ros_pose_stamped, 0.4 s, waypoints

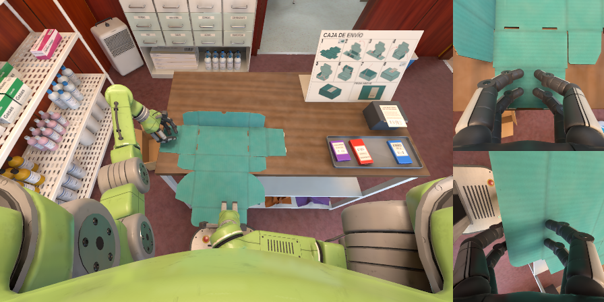R 194 -10 -1, 37 -1 -93, 93 -4 37, 58, tips 19 -38 146, 18 36 146, -18 36 146, -18 -36 146. L 532 240 26, -2 -46 -89, -100 5 0, 16, tips 18 16 146, 18 -16 147, -18 -16 146, -18 15 146. Base. Head 0 63. Camera 89 -2 735, 46 0 -89, 0 -100 0
right_pose: {position: {x: 0.1942, y: -0.0097, z: -0.0006}, orientation: {x: 0.709, y: 0.680, z: 0.134, w: 0.134}}
right_gripper: {position: 0.0580}
right_thumb: {thumb_x: 0.0186, thumb_y: -0.0384, thumb_z: 0.1464}
right_index: {index_x: 0.0184, index_y: 0.0356, index_z: 0.1464}
right_middle: {middle_x: -0.0184, middle_y: 0.0355, middle_z: 0.1460}
right_ring: {ring_x: -0.0184, ring_y: -0.0362, ring_z: 0.1464}
left_pose: {position: {x: 0.5318, y: 0.2404, z: 0.0263}, orientation: {x: 0.671, y: -0.703, z: 0.164, w: 0.169}}
left_gripper: {position: 0.0157}
left_thumb: {thumb_x: 0.0182, thumb_y: 0.0161, thumb_z: 0.1463}
left_index: {index_x: 0.0184, index_y: -0.0157, index_z: 0.1466}
left_middle: {middle_x: -0.0184, middle_y: -0.0158, middle_z: 0.1464}
left_ring: {ring_x: -0.0184, ring_y: 0.0154, ring_z: 0.1463}
base: {forward: 0.0000, left: 0.0000, turn_left: 0.000}
head: {pan: 0.000, tilt: 1.098}

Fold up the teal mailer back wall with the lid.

right_pose: {position: {x: 0.1992, y: -0.0097, z: 0.0244}, orientation: {x: 0.709, y: 0.679, z: 0.134, w: 0.134}}
right_gripper: {position: 0.0222}
right_thumb: {thumb_x: 0.0186, thumb_y: -0.0235, thumb_z: 0.1440}
right_index: {index_x: 0.0184, index_y: 0.0156, index_z: 0.1423}
right_middle: {middle_x: -0.0184, middle_y: 0.0159, middle_z: 0.1419}
right_ring: {ring_x: -0.0184, ring_y: -0.0160, ring_z: 0.1423}
left_pose: {position: {x: 0.5292, y: 0.2403, z: 0.0139}, orientation: {x: 0.672, y: -0.700, z: 0.166, w: 0.176}}
left_gripper: {position: 0.0161}
left_thumb: {thumb_x: 0.0182, thumb_y: 0.0166, thumb_z: 0.1467}
left_index: {index_x: 0.0184, index_y: -0.0156, index_z: 0.1466}
left_middle: {middle_x: -0.0184, middle_y: -0.0184, middle_z: 0.1480}
left_ring: {ring_x: -0.0184, ring_y: 0.0154, ring_z: 0.1474}
base: {forward: -0.0003, left: -0.0006, turn_left: 0.000}
head: {pan: 0.003, tilt: 1.094}
